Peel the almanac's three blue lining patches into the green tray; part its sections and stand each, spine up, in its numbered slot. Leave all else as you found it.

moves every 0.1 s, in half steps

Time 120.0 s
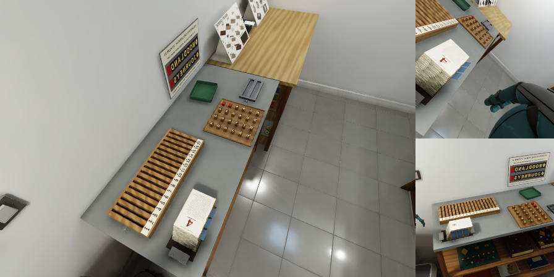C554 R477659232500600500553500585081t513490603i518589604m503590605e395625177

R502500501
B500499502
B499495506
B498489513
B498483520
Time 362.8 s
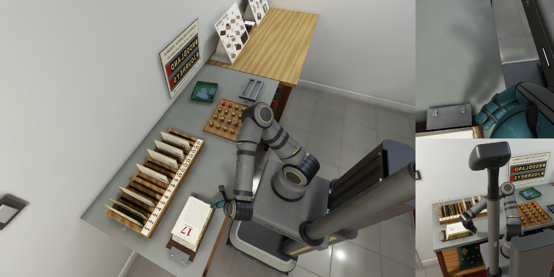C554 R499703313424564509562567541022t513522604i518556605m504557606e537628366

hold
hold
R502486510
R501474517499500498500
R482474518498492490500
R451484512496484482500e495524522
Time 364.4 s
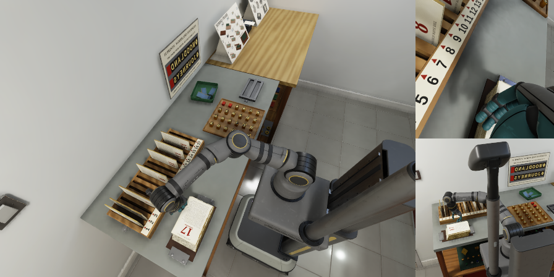C554 R457703308469591473566541563022t513522604i518557605m504557606e518649351

R500510491
R519506489
R533502485
R542500482
R548498480
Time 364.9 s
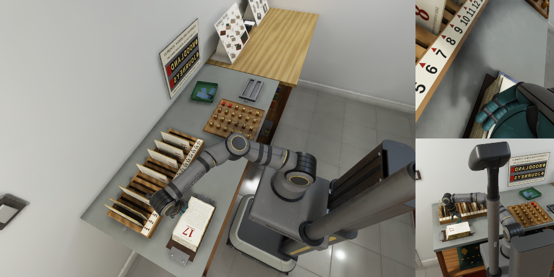C554 R460705305471591472565540564022t513522604i518557605m504556605e518650350

R548498480
R540490486497500504500
R535480490493502508500
R552468493483508519500
R579460489473514533500e554464596
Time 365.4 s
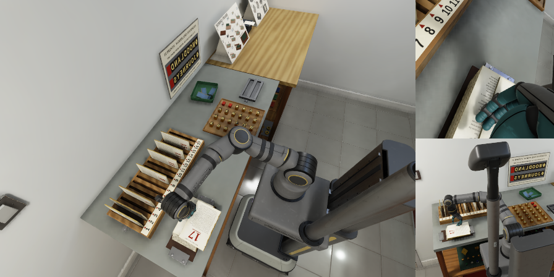C554 R468702302467589469564545562022t513522604i518557605m504556605e521646356

R606464485467520542500e574462613
R621472480464522546500e584468611
R626482476462522547500e586474597
R623490475463520544500
R605496475466516536500
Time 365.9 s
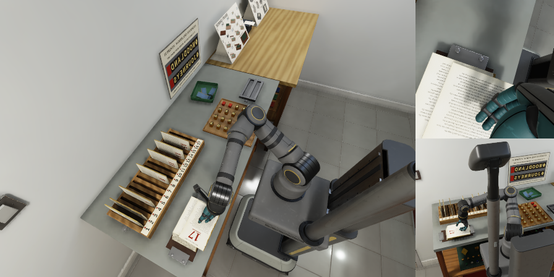C554 R489696297437565458552576539022t513522604i518557605m504557605e536639376

R583502479475512527500
R552502484484508517500
hold
hold
hold
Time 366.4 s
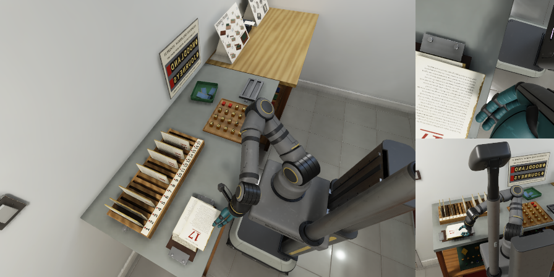C554 R500696294427551455544586527022t513522604i518557605m504557605e542637381

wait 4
R498500501
hold
hold
hold
R511522490500502500500
R520544482500506500500
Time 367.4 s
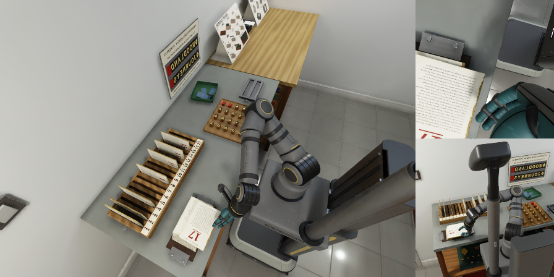C554 R500698293427551455544586527022t513522604i518557605m504557605e542637380

R520562482
R510564493
R488552508
R469534519
R457516522e499516512
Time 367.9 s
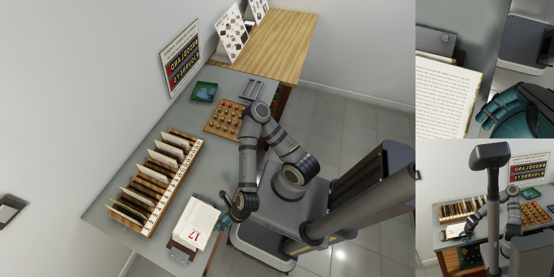C554 R500708293426551457544586526022t513522604i518557605m504557605e538636376

R457506522t500502501i500499501m500497500e501516517
R468498517t500504501i500496501m500495500
R483494510t500505500i500496500m500494500
R494492505t500506500i500493500m500494500
Rt500506500i500493500m500494500
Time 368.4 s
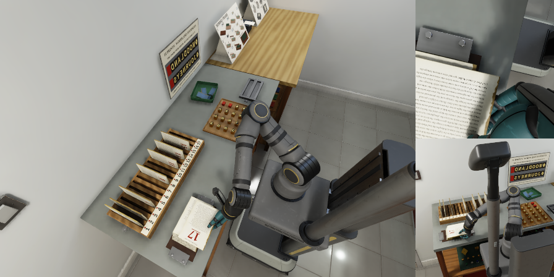C554 R495708295426551457544586526011t513527605i518552606m504550606e539639378

Rt500505500i500494500m500494500
Ri500498500m500494500
Ri500497499m500498499
Rt500508497i500494498
R501488502496506497500t501514495i499491497m500498498
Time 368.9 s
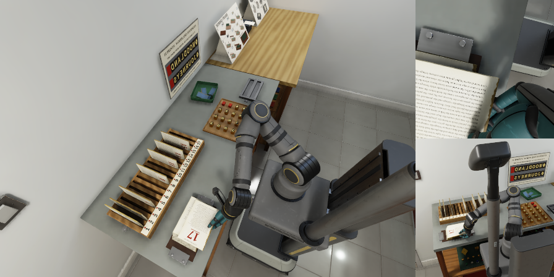C554 R495708295426551457544586526004t513530605i518547605m503546606e539638379

R501468502488514494500t501516494i499491497m500496498
R497444504478530491500m500495497
R494424507465546488500t502514495
R493416512457558485500t502509497i500496498m500496498
R492416521452564483500i500495498
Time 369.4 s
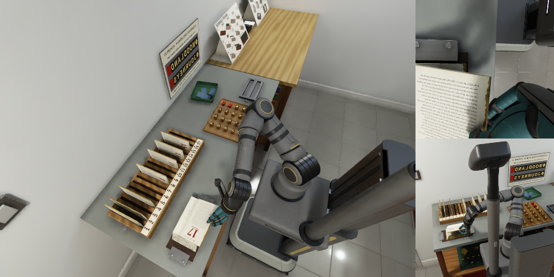C554 R494696297420550467554584497001t513532604i517546605m503544604e543639382

R493424532450566484500t501510497i500494498e547522544
R494432543449566482500t500512496i500492497
R496440557449566482500t500513495
R500448571449566482500
R508454587450566484500
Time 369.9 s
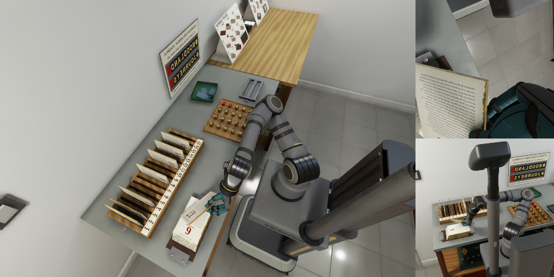C554 R493683307416553488550567445000t513532604i518546605m503545604e555644392

R516460603452566483500
R523464618452566483500
R528470629455562484500
R530474634457558485500e636582522
R532480638460554486500
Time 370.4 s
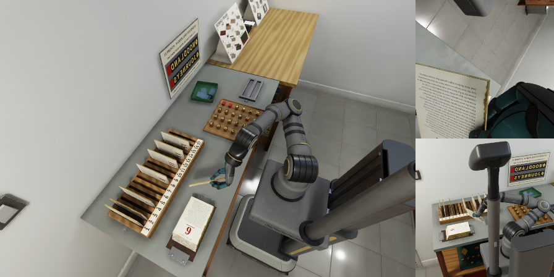C554 R498677332421561506524539411000t513532604i518546605m503545604e580656401

R530482638463550487500
R530486638465548486500
R527486640467546487500
R523488642468544489500
R515490643470542488500e552536480
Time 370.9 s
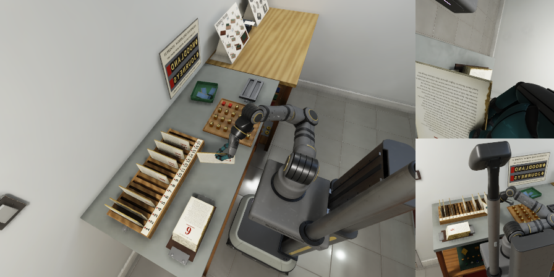C554 R504674360430570514495515401000t513533604i518546605m503545605e602670398

R506492643471540490500
R486494639473538489500
R461496632478534491500
R430500617483526492500
R403504599488518494500
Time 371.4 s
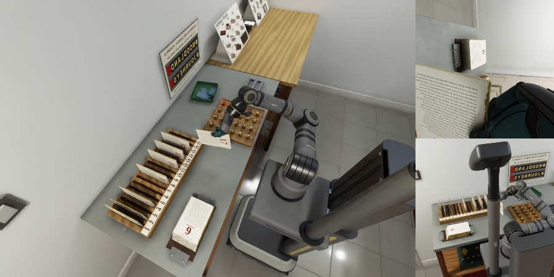C554 R498674387438577516473499404000t513533604i518546605m503545605e603671398

R385510583492512497500e398476528
R371514570e388482524
R368518562e378486518
R365518557
R375518553
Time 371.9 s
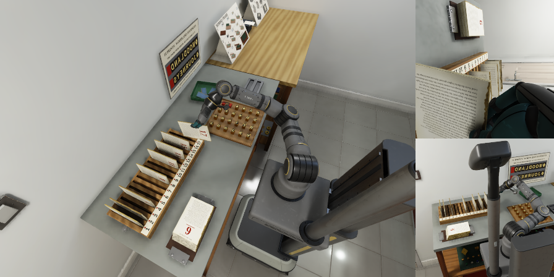C554 R474677401440579516469496405000t513533604i518546605m503545605e581668402

R388516544
R412514535t500512496i499492497m501495498
R436510524
R459506515
R477502507t499510496i499493497m500496498
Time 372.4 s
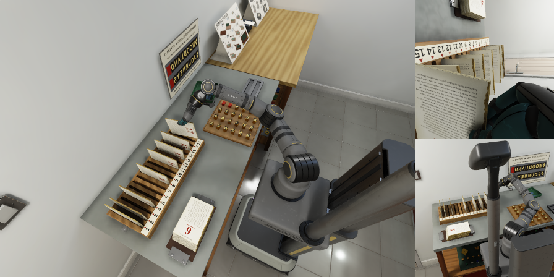C554 R459680407440578516469496405000t513533604i518546605m504545605e564665400

Rt500511496i499492497
Rt500512495
hold
hold
R498500501505506502500
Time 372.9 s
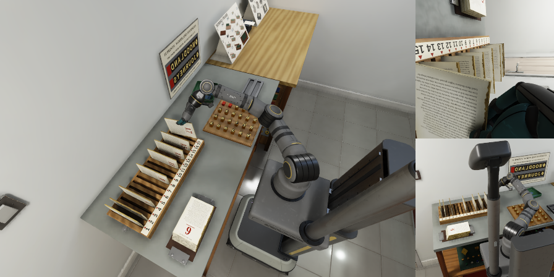C554 R458680407440578517469496405000t513533604i517546605m503545605e562665400

R499500503508508503500
R497502504508508503500
R497506504
R496510502
R495516503
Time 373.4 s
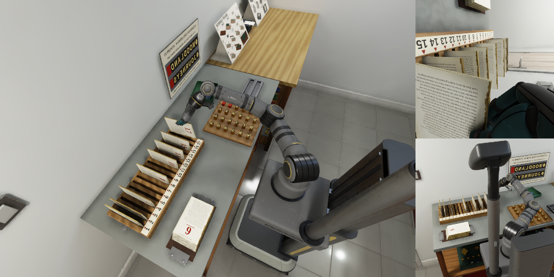C554 R458681408440577522465500406000t513533604i517546605m503545605e564665400

R493522503
R491530504
R491532504502500504500
R492530502504500509500
R500530500506500513500
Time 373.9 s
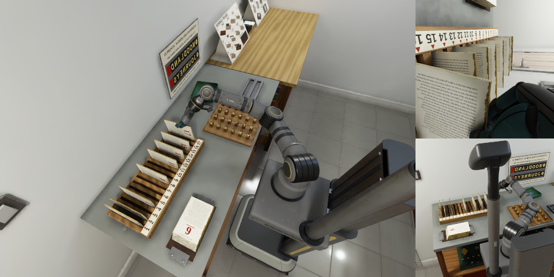C554 R456686409438575523465500406000t513533604i517546605m503545605e564668400

R507532497507500514500t500509497i500493497
R517540494508500516500t499507498i500494498m501497499
R520544491508500516500
R516534492506500513500t499508497i500495498
hold
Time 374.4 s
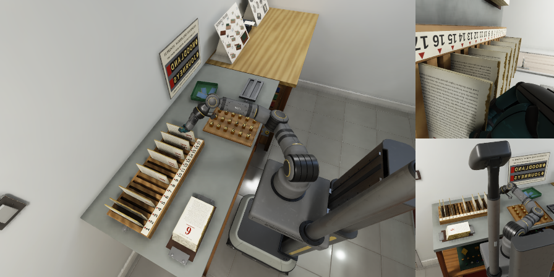C554 R459694408430567526465501406001t513532604i518546605m504545605e572675401

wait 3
R500500500
hold
Re497508499
R502502499
hold
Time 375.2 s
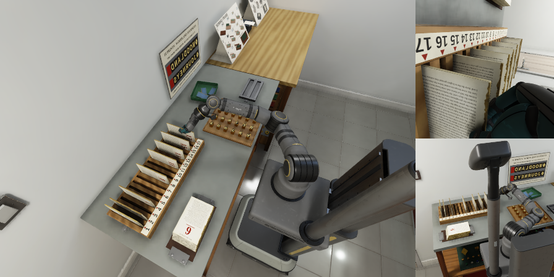C554 R459694408430566527465501406001t513532604i518546605m504545605e572677401

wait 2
R500498500t500506498i500496499m500498499
R502498499t500502500i500499500m500499500
R502496499t500499500i500501500m500501500
R504494498t500499500i500501500m500501500
R505486497t500498500i500502500m500502500
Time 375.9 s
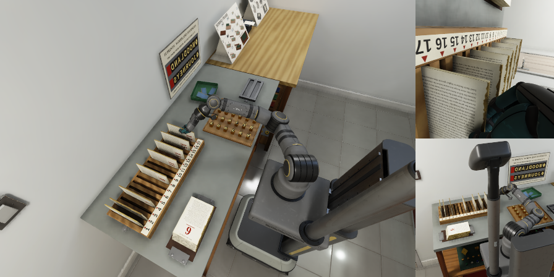C554 R459694407430566527465501406004t513530604i518547605m504546605e573677401

R511474490500498500500t500501500i500499500m500499500
R526460470509488500500t500498500i500502500m500502500
R539452446519474498500t500492500i500508500m500509500
R550456414530460497500i500509500m500510500
R552464391538450495500t500494500
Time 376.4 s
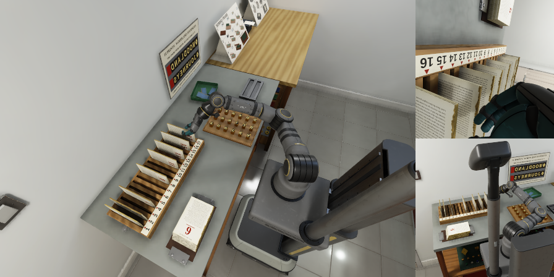C554 R466686398427564524479511403019t512524605i518554605m504555605e577673402

R554476375542444496500
R552484367545442496500
R551494365545440496500e498476501
R549498364544440495500
R547504365544438495500
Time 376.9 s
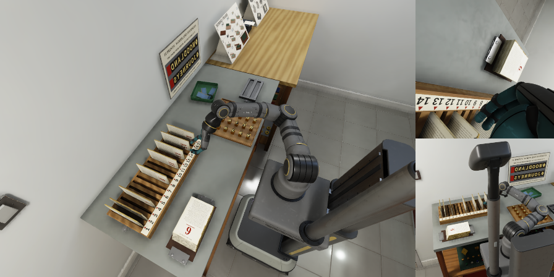C554 R476683371421561512517541410022t512522605i518556606m504556606e579668402

R547506365544438495500
R547510365544438495500
R547514365547438496500
R549518366547436496500e439454487
R550524368547436496500e429452481
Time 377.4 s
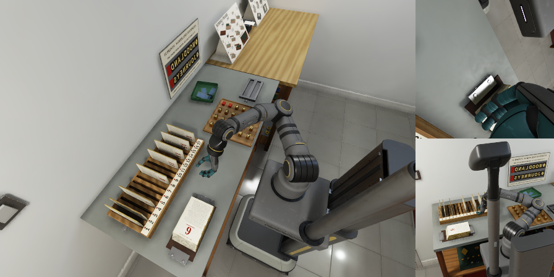C554 R485686344421561498551564443022t512522605i518556606m504557606e571658401

R555530372548434495500e418452472
R555538377548432495500
R556554385551432496500
R553566397548434495500
R543572422540446496500
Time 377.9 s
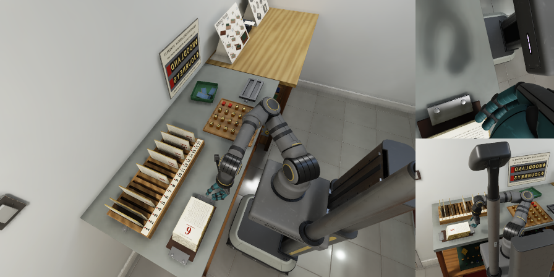C554 R496696320427567485568573496022t512522605i518556606m504557606e554648393

R527568450530460497500
R510554473517476499500
R501540488
hold
R497510499
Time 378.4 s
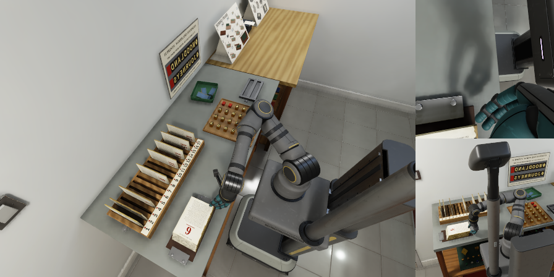C554 R498705314430569482568572513022t512522605i518556606m504557606e545645387

hold
hold
hold
R493500503496500500500
R486502502493500499500
R481504502
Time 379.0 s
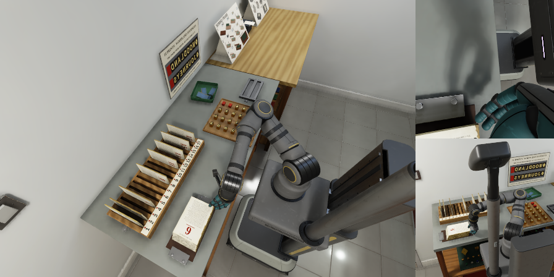C554 R497706314430569481568572512022t512522605i518556606m504557606e545646388

R481504498
R487500495508500503500e479496483
R488500493520500504500m499499500
R489500490528500507500
R490500487533500509500m500498500
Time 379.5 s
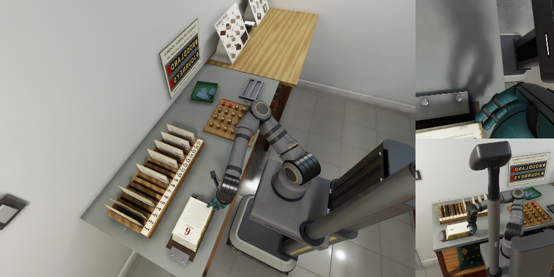C554 R495706313430570485568572516022t512522605i518557606m503556605e541645384

R494500487538500511500
R496500486545500512500
R496500486548500513500i499498499
R498500486548500513500i499497499
R506500490541500512500
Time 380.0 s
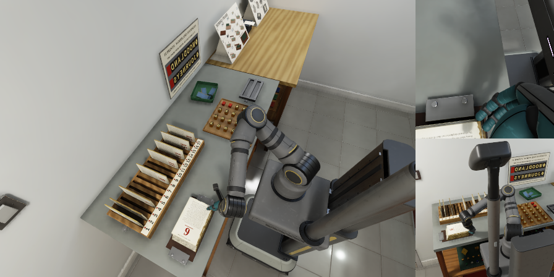C554 R495706312426567505563568537023t512522605i518560606m504555604e533636369

R516498497528500509500i499495499m500503502
R520494506508500503500
R521488512491500500500i500498500e519502531
R513488514486500498500i500501500m500500499
hold
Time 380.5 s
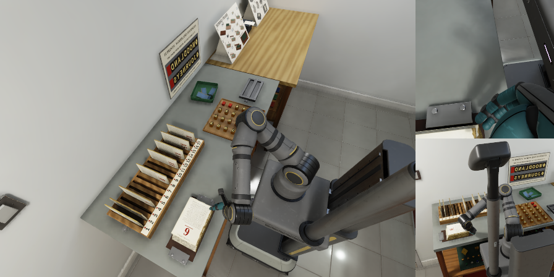C554 R498704312424564510561567542022t512522605i518555605m504557606e532634367

hold
hold
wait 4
R502500504
hold
hold
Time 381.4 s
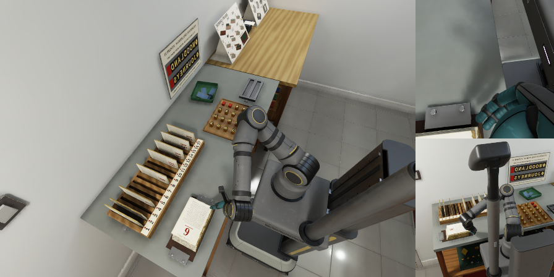C554 R499704313424564508562567541022t512522605i517556605m504557605e533634368

hold
hold
R502486510
R503474516499498498500
R482474518498492490500
R450482511496484482500
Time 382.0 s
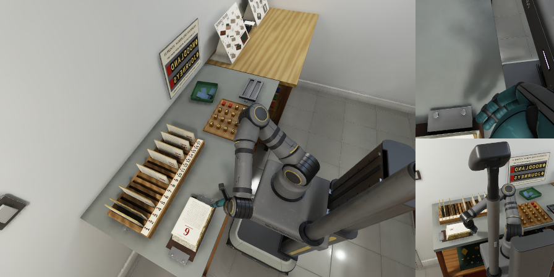C554 R499701314425565507562567542022t512522605i517556605m504557605e535633370

R412492502493474470500
R384498493490468465500e463546491
R368500487487464459500e448554474
R362502484487462459500e438558454
R360506480487460459500e434558430
